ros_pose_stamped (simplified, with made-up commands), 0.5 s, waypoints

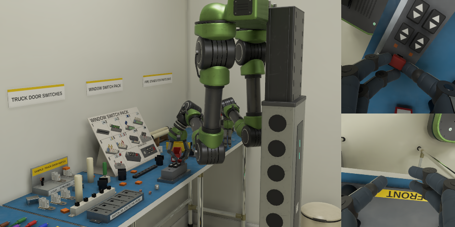R 275 -494 51, 0 0 -100, -21 98 0, 30, tips 0 -24 145, 12 23 147, -12 23 147. L 366 -64 61, -7 0 -100, 90 42 -7, 7, tips 0 14 145, 12 -17 147, -12 -3 144. Base. Camera -397 1456 545, 46 -87 -16, -88 -47 -1
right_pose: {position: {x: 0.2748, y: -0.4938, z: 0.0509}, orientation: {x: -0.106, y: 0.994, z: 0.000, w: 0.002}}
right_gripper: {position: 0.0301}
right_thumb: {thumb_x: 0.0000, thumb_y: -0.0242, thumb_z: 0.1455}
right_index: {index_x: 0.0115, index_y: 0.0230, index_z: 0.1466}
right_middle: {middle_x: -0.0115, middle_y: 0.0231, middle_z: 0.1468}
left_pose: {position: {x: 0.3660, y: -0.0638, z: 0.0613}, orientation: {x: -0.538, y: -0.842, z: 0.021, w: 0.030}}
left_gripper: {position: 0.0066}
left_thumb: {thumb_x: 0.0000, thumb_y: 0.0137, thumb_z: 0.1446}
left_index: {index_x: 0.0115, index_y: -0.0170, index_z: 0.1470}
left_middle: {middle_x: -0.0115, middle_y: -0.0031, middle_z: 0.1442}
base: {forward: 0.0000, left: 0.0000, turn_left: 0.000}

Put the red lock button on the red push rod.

right_gripper: {position: 0.0306}
right_thumb: {thumb_x: 0.0000, thumb_y: -0.0244, thumb_z: 0.1453}
right_index: {index_x: 0.0115, index_y: 0.0224, index_z: 0.1466}
right_middle: {middle_x: -0.0115, middle_y: 0.0233, middle_z: 0.1467}
left_pose: {position: {x: 0.3664, y: -0.0639, z: 0.0572}, orientation: {x: -0.538, y: -0.842, z: 0.021, w: 0.030}}
left_gripper: {position: 0.0000}
left_thumb: {thumb_x: 0.0000, thumb_y: 0.0105, thumb_z: 0.1435}
left_index: {index_x: 0.0115, index_y: -0.0100, index_z: 0.1440}
left_middle: {middle_x: -0.0115, middle_y: -0.0027, middle_z: 0.1440}
